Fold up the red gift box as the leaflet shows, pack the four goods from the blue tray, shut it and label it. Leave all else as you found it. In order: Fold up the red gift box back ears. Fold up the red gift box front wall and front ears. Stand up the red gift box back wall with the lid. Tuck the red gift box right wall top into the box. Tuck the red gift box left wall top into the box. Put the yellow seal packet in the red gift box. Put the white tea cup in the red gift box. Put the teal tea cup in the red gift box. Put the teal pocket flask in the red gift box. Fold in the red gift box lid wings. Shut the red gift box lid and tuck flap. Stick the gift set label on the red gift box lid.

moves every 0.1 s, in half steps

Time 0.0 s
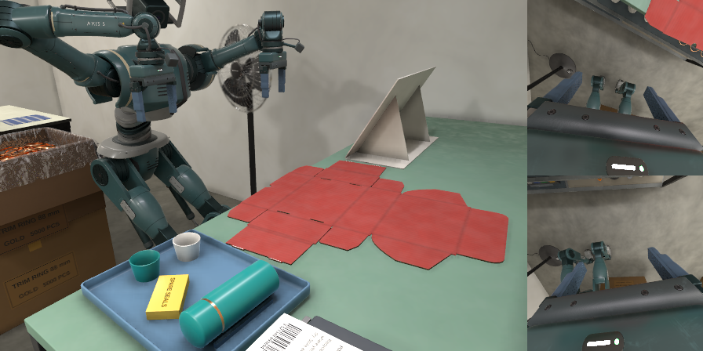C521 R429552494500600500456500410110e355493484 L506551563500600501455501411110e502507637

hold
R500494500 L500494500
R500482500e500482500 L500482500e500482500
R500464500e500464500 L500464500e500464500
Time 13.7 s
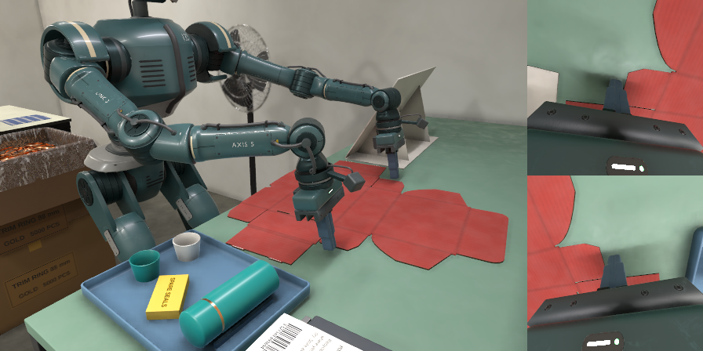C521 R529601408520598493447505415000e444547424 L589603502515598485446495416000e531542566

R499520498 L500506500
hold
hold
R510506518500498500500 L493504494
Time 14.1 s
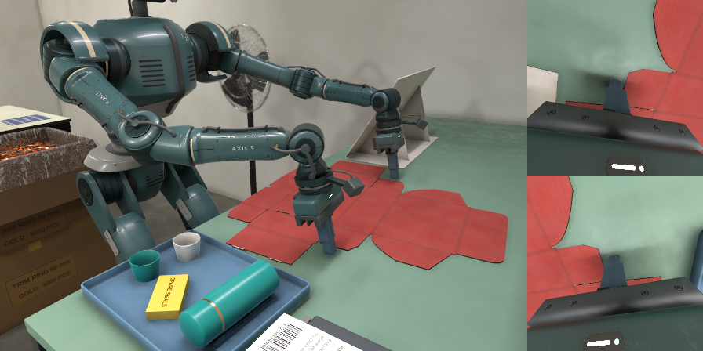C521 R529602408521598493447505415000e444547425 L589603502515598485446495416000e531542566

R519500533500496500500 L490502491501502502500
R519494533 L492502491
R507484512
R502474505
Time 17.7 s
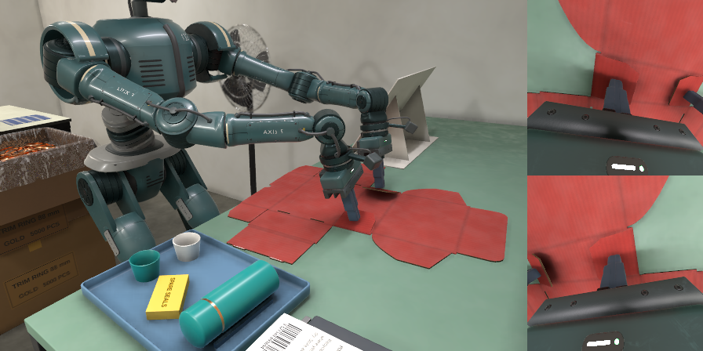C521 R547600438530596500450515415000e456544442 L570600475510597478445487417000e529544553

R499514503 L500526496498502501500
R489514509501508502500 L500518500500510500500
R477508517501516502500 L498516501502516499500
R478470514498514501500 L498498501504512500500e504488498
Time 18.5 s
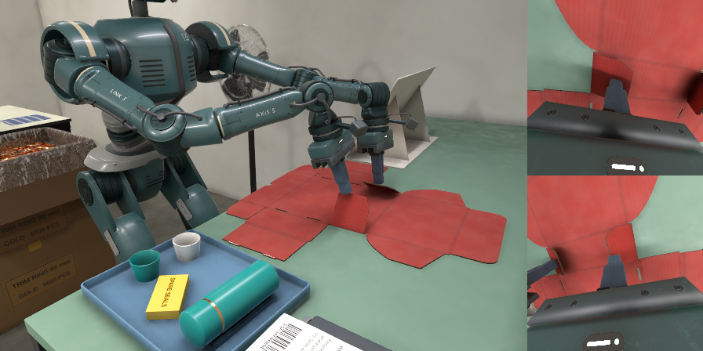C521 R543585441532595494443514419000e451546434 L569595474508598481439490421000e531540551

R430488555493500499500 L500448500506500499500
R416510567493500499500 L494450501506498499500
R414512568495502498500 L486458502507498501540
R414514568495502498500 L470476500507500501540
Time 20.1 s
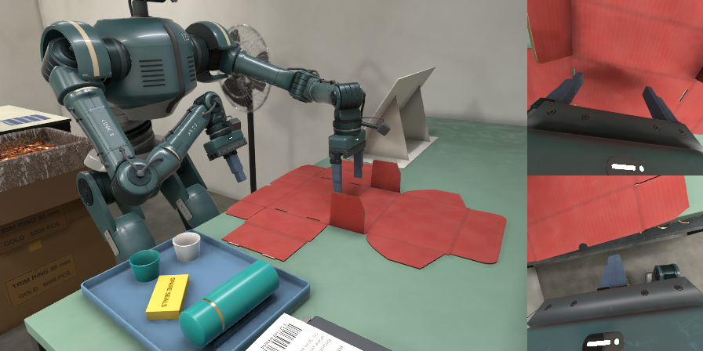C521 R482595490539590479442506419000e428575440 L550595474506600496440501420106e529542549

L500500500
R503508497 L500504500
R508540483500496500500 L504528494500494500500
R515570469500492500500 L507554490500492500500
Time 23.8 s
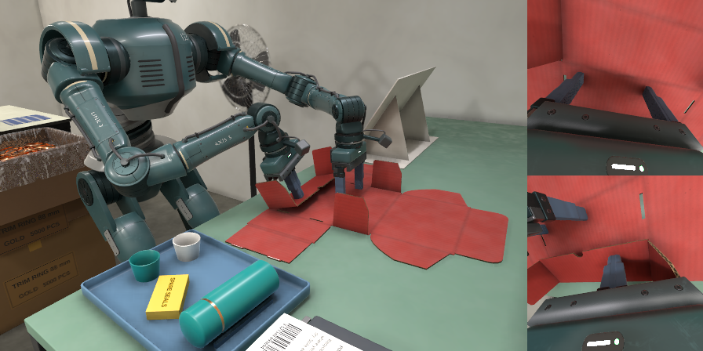C521 R519597463537592508450528418000e432566429 L552602472507600496445500417106e528545546

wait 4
R493528503
R480498515500500509500
R464464529495500513500
R452440541493500514500
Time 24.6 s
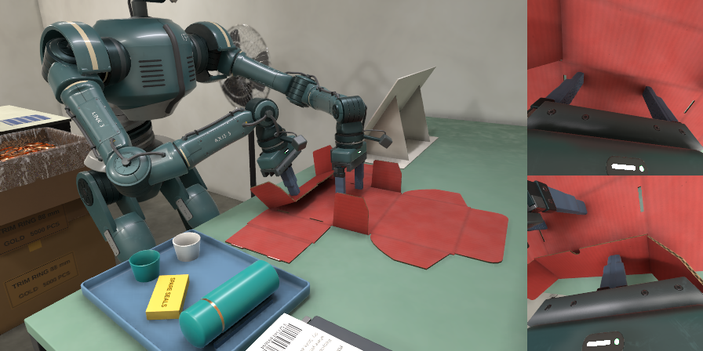C521 R515594465534594506448524418000e433565429 L552602472506600496445500417106e528545547

R445432544492502512500e525478502
R426460541490502517500e516478493
R410492535490500522500e506472478 Le499502503
R405524517495500518500e480472454
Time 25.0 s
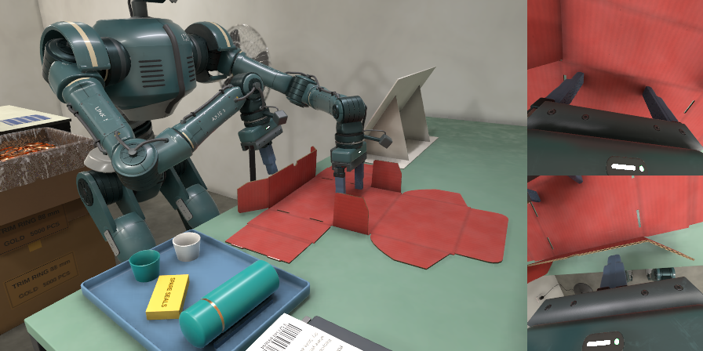C521 R501585473524597500446513417000e436561427 L552602472506600496445500417106e528545546

R412542493e450484441
R430556461e429502444
R455558441
R478538455
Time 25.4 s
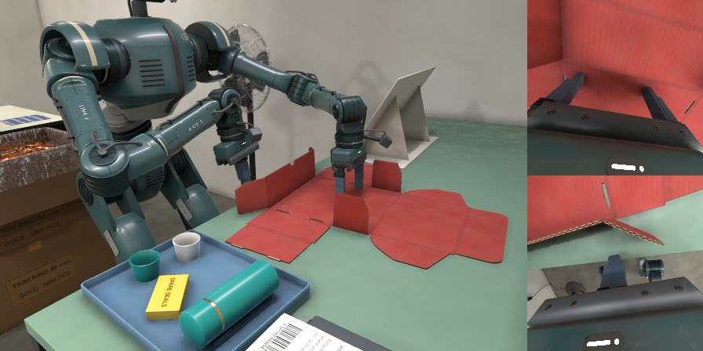C521 R487594467521598499445511417000e423560416 L552602472506600496445500417106e528544547

R492516482
hold
hold
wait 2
R504502500
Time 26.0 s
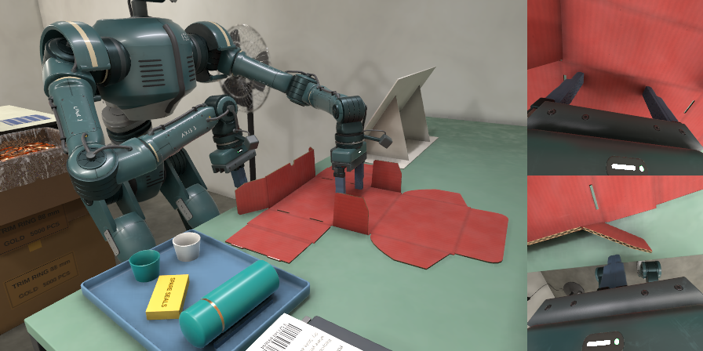C521 R485596465521598499445511417000e421560415 L552602472506600496445500417106e528544547

R504504500
hold
hold
hold
R508500468500498500500
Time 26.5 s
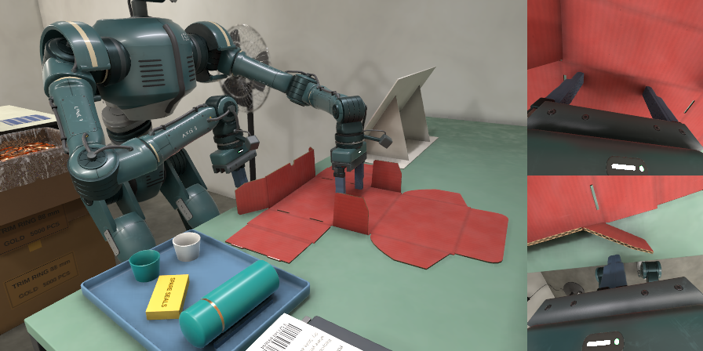C521 R486596465521598499445511417000e421560415 L552602472506600496445500417106e528544547

R512498438500496500500
R514498422500496500500
R519498424501496502500
R541496430505496502500
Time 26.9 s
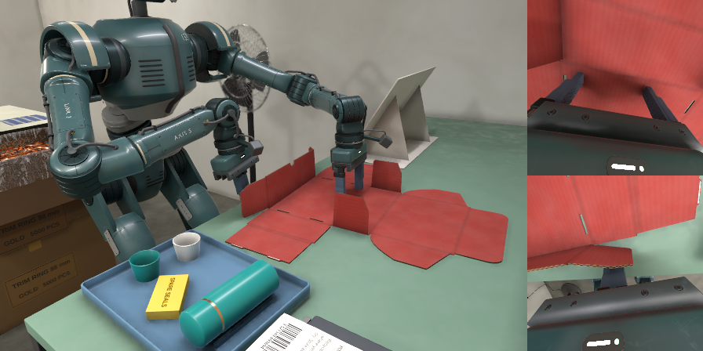C521 R488596451520598500448511415000e416556410 L552602472506600496445500417106e528544547

R567496443511496504500
R587496470515498504500
R596498500518498505500
R591502534518498505500
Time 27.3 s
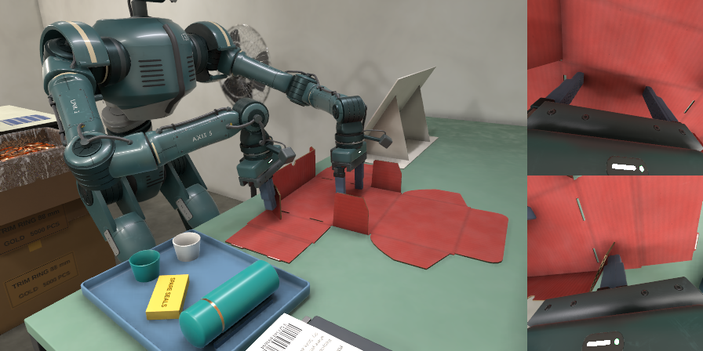C521 R504595444516598510449517416000e426553413 L552602472506600496445500417106e528544547

R574510559514498507500
R544516581509500505500e556500548
R515518589503500503500
R491516578
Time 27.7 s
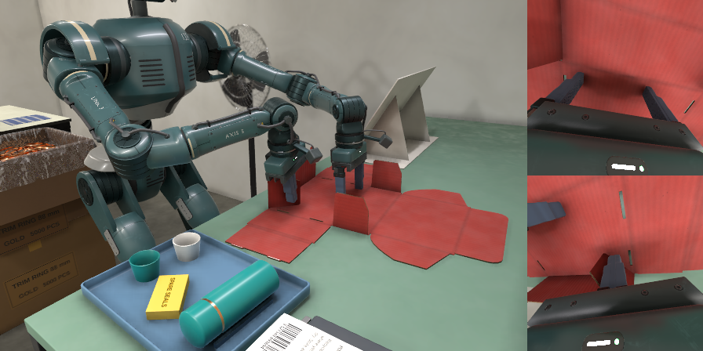C521 R514597459513598517449521417000e438553423 L552602472506600496445500417106e528544546

R477514558
R482510530
R493506510
hold
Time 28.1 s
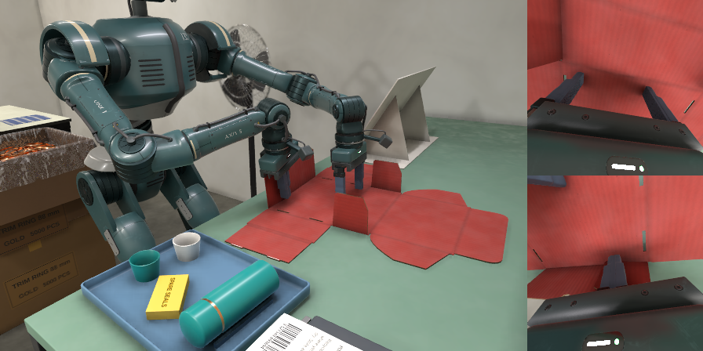C521 R511598467513598516449521417000e437556424 L552602472506600496444500417106e528544547

R503504497
R529502476499500498500
R558500453499502494500 L498520505501502502460
R563498433507502490500 L503482512499502498460
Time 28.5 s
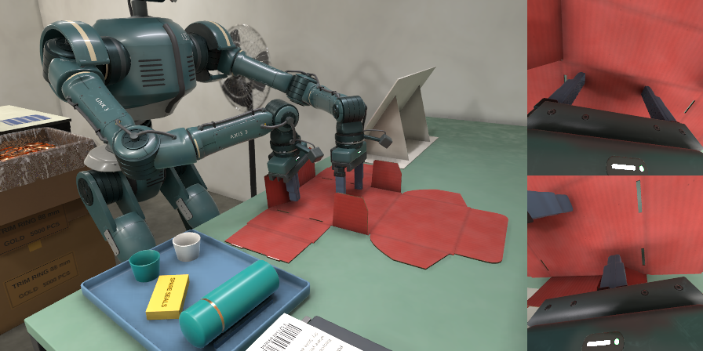C521 R518598461516597516449522417000e439554425 L552602472506600497444501417096e528544547

R550502430513500490530 L508436518498500496460
R527500451509500492500 L517392519495500493460
R511498484503500497540 L526388519495500493500
R508500509493502503540 L559418520495500493500
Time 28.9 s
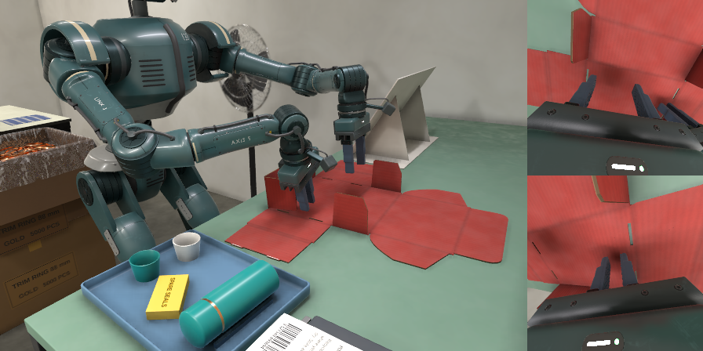C521 R523598453519596522450529418019e439553424 L555585476510599494444501417065e531538552

R513500520486502508540 L590454517495498493500
R518500525482502510540 L610484517494498492500
R518500525481502511540 L609508514495498493500
R516498528481502511540 L578550508496500495473
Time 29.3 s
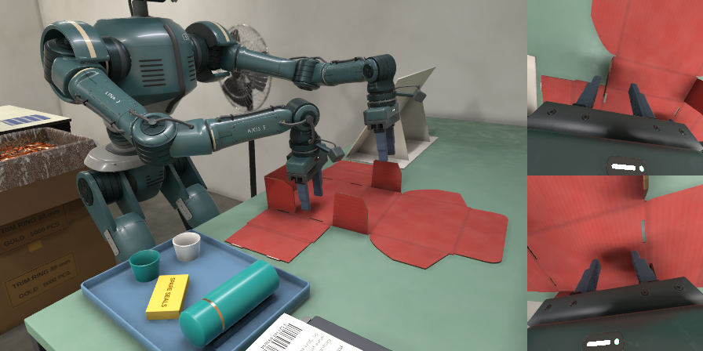C521 R527598458512599509447514416060e447549430 L578581480515598491446500416051e532533551

R516500528481502511540 L540582498e491522484
R516506526482502510536 L514570498
R514510522484502509500
R508518514
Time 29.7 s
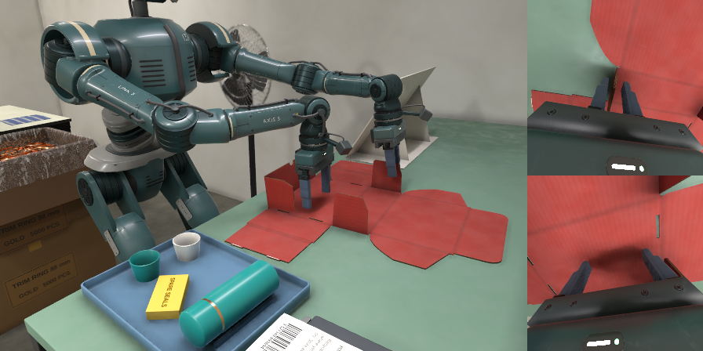C521 R530599463506600497446500416096e454545440 L581591480516598490445500417025e531536549

R503524507
R500526500
R500522500
R500522500
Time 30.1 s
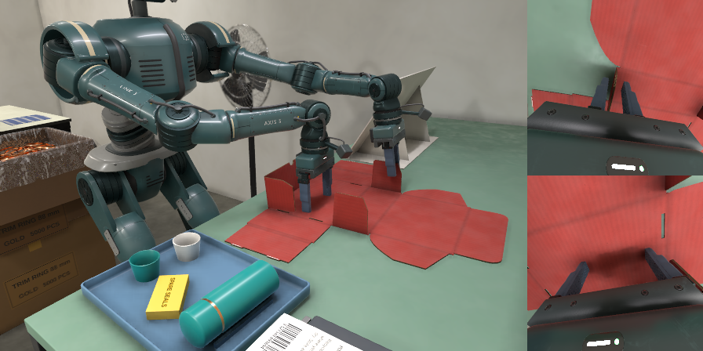C521 R530602463506600495445499416100e455546442 L580591480516598490445500417025e531536549

hold
hold
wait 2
L504504498
hold
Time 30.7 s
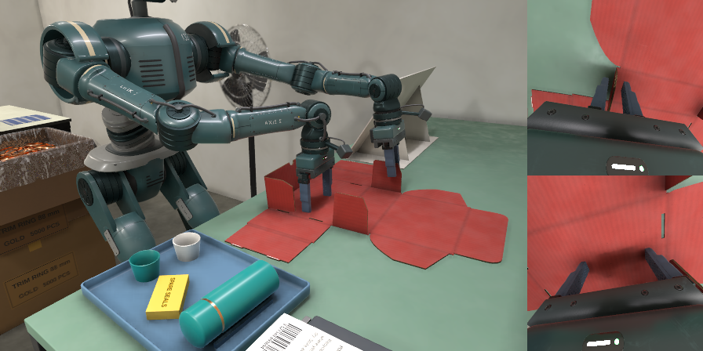C521 R530602463505600495445499416100e455546442 L581592480516598490445500417025e531536549

hold
hold
L497502497500500500497
L493504494500502500500
L494504496500504500497
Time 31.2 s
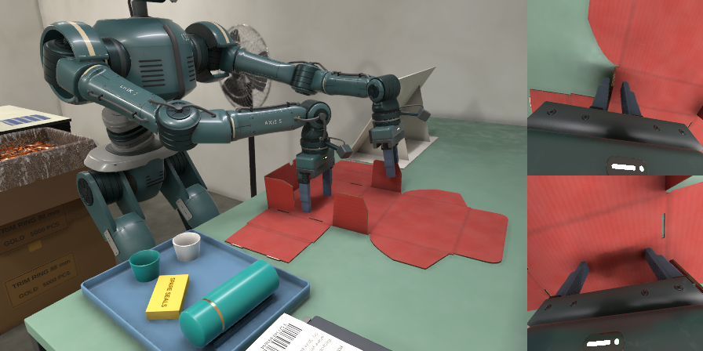C521 R530602463505600495445499416100e456546442 L580592479516598490444500417021e531537549

L499504498501502502497
hold
L502502499500500500497
hold
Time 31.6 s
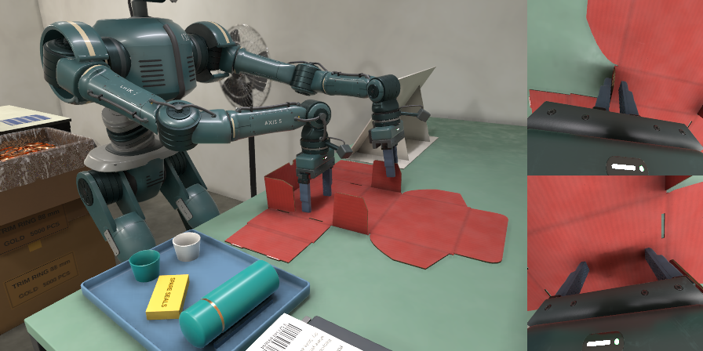C521 R530602463505600495445499416100e456546442 L579592479516598490444500417016e531537549

L502502499500500500497
hold
L502502499500500500497
hold
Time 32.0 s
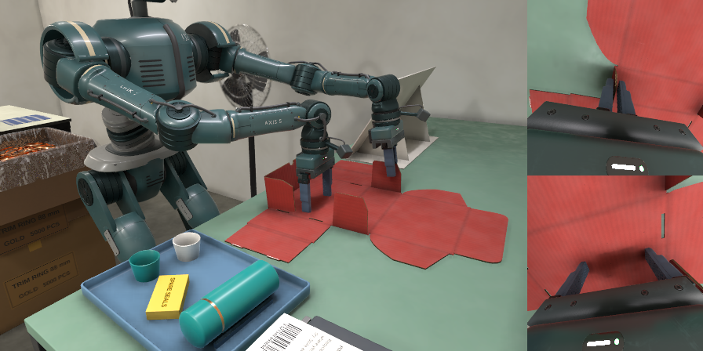C521 R530602463505600495445499416100e456546442 L579592479516598489444500417009e531537549

L502502499500500500497
hold
L500502496501500502497
hold
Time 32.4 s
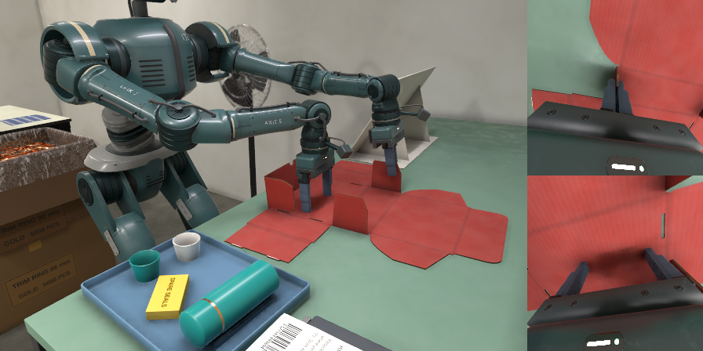C521 R530602463505600495445499416100e455546442 L580592480517598491444501417002e531537549

L495500498
L479488507499502503507
L460476519
L443472529
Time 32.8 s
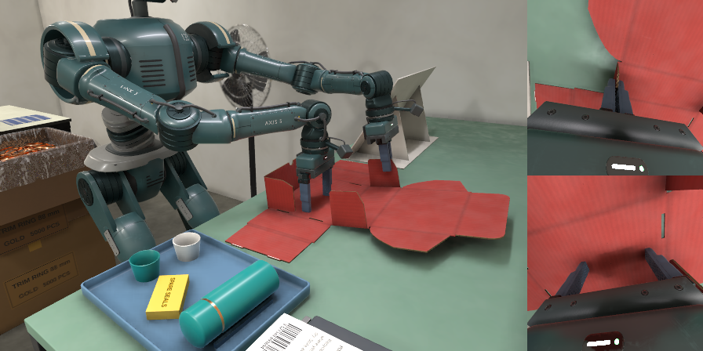C521 R530602464505600495446499416100e456546442 L576588483518598490445502417003e532537554

L437482532
L437492532
L436504533501504506507
L436520533
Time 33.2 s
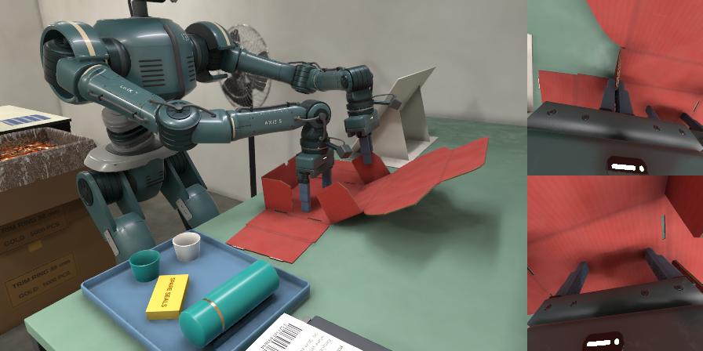C521 R530602464505600496446499416100e456546442 L565586490519598490445502416004e532538566

L437534532e492510547
L445550529
L452560525
L470562515
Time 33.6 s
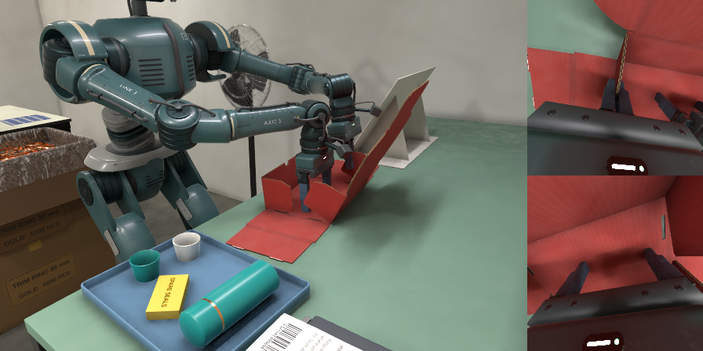C521 R530602464505600495446499416100e455545443 L557591495518598489445501417004e530540574

L489558505
L499552498
L503554497
L503550497
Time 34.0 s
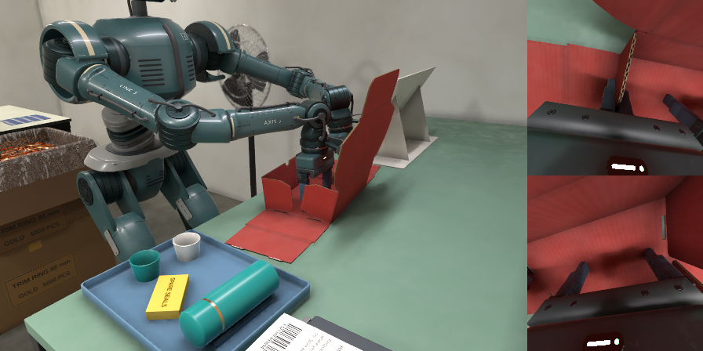C521 R530602464505600495445499416100e455545443 L555600496516598489445500417003e529543575

L503544497503502501507
L501532497
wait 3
L501526497501502502507
hold
hold
R492478501501500497460e494496476 L501526497501502502490
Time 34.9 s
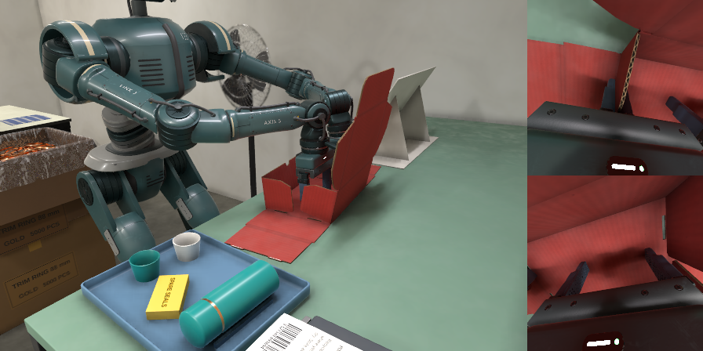C521 R530602464506600495445499416100e456545443 L555602496516598489444500417003e528544575

R483436505500500496460e491484460
R473406512499500494460 L501526497
R458408518500498496460
R445420524498498496460
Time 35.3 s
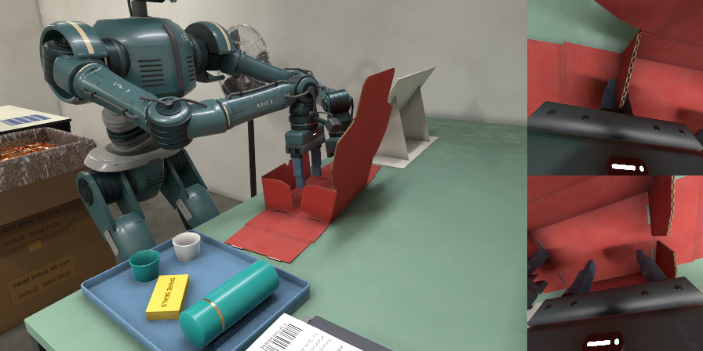C521 R524586466509599494445500416068e453542434 L555602496516598489444500417002e529544575

R434436529498500495460e480486459
R423464538499500494460e476478449
R413494540501500493460e470488452
R419526533502500495460e467512464
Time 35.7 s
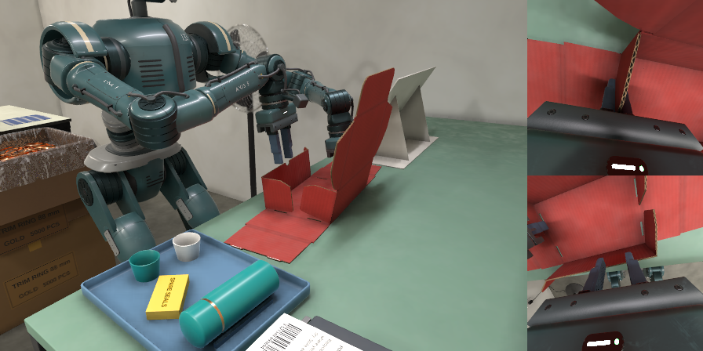C521 R508577474515599493446503416032e448540425 L555602496516598489444500417002e529545575

R439546520503500497500
R489546485
R531532451
R526516434
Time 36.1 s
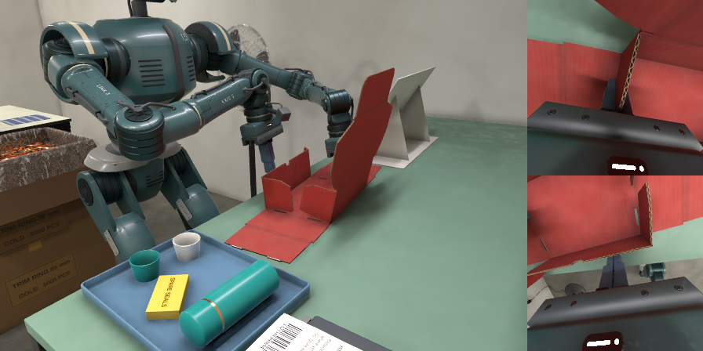C521 R502584473518598495446505416000e442544421 L555602496516598489444500417002e529545575

R489506435
R458504433 L499526498503502501500
R441504430
R444508422500500500500e421494443
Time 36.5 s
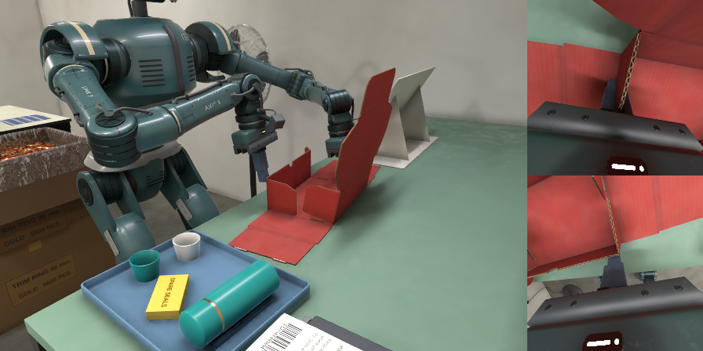C521 R498585460517598495446505416000e431544411 L555602496516598489445500417002e529545575

R461510410
R484512402
R501516402500500500500
R509516400
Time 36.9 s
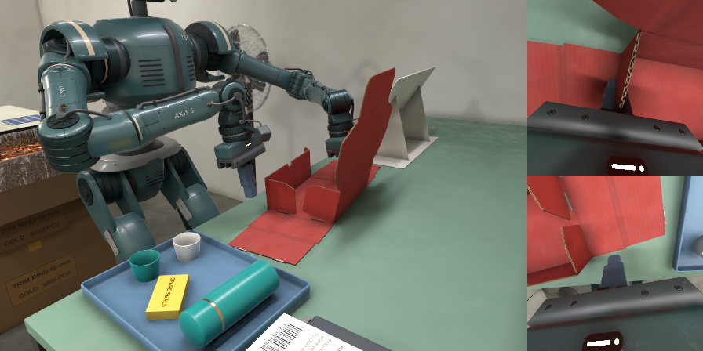C521 R491587439518598495446505416000e417542403 L555602496516598489445500417002e529544575

R511516399
R511516399
R510518398
R511518399
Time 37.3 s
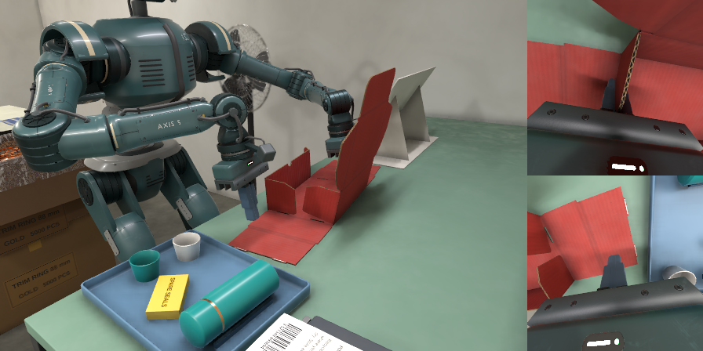C521 R492590421517598495446505416000e411540400 L555602496516598489445500417002e529544575

R511516406
R507510440
R503504477
hold
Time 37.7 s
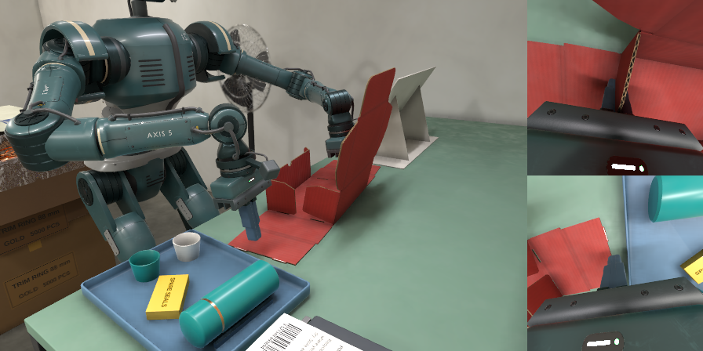C521 R494592405517598495446505416000e409540399 L555602496516598489445500417002e529544575

hold
R532484523498498496500
R559466546495496493500
R576454559492494492500
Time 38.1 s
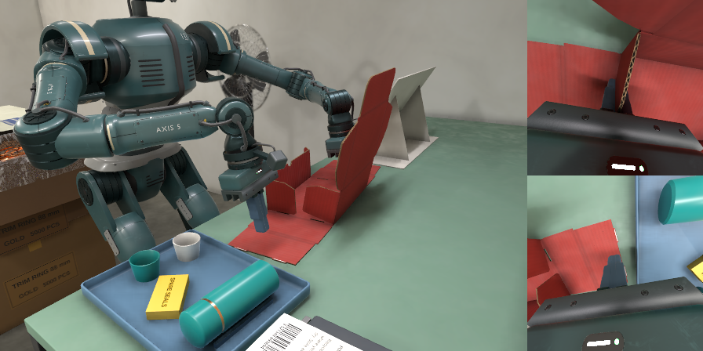C521 R499588410520598493447505415000e414539401 L555602496516598489445500417002e529544575

R572456556490494493500
R573458558492492492500
R575462561492492492500
R575474566492496492500
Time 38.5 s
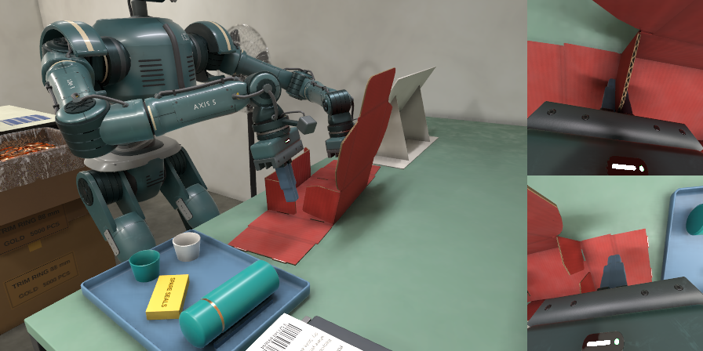C521 R514579422526596489452503412000e429536407 L555602496516598489445500417002e529544575

R572486569492498491500
R569498573492500491500
R565506570492500491500e557498549
R542522545e534502533
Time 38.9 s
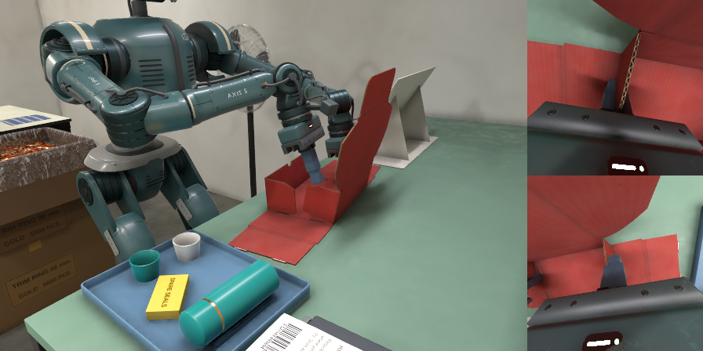C521 R528577437532593483453500412000e442536417 L555602496516598489445500417002e529544575

R516532517e507510512
R500526500 L497520499
R502512499 L497516499503502501511
hold
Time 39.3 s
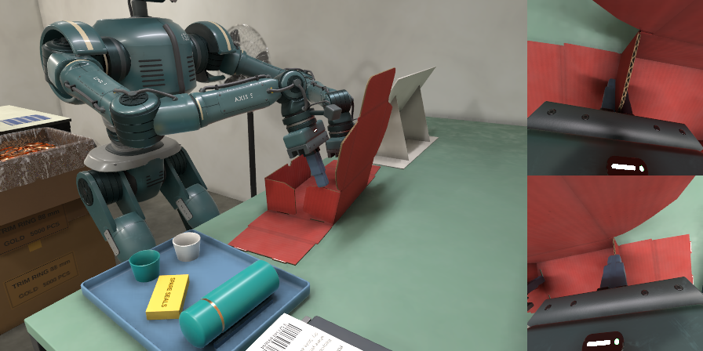C521 R530580439533593482453500412000e443537418 L555602496516598489445500417002e529545575

hold
L502516504
R497512499
R490518502
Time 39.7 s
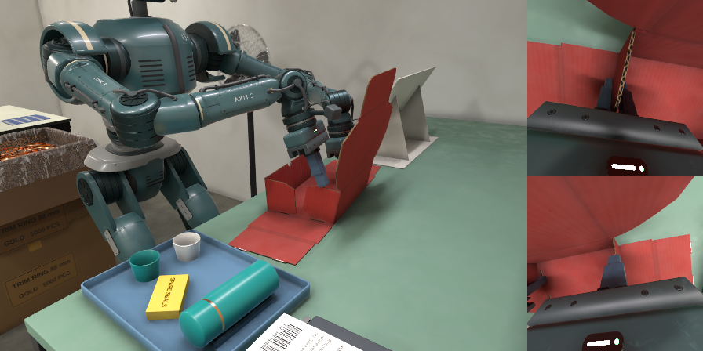C521 R530580439533593482453500412000e443537418 L555602495516598489444500417013e529545574

R483522505
R486522504
L502516505503500501487
hold
